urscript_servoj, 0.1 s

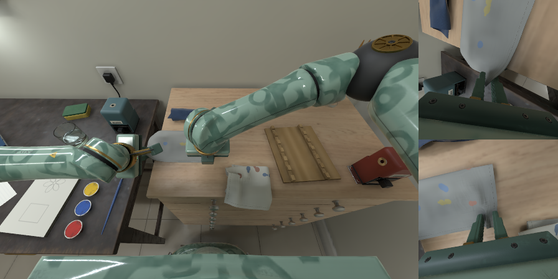R joints 104 9 -111 113 95 -88 135, 421 4 839, 27 0 -96, -1 -100 0, 19. L joints 76 58 -95 141 57 -99 29, 430 212 838, 56 1 -83, -83 1 -56, 14. Torso joints 258. Base. Head 0 55. Camera 173 0 1281, 57 0 -82, 0 -100 0
servoj([1.8199, 0.1579, -1.9420, 1.9684, 1.6549, -1.5435, 2.3639]) # right
rq_move(210) # right
servoj([1.3267, 1.0195, -1.6524, 2.4563, 0.9967, -1.7254, 0.5007]) # left
rq_move(223) # left
set_torso([0.258])
set_base([0.000, 0.000, 0.0000])
set_head([0.0008, 0.9581])

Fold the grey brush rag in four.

servoj([1.8219, 0.1716, -1.9433, 1.9783, 1.6525, -1.5417, 2.3595]) # right
rq_move(194) # right
servoj([1.3296, 1.0178, -1.6500, 2.4520, 1.0016, -1.7234, 0.4967]) # left
rq_move(213) # left
set_base([0.000, 0.000, -0.0002])
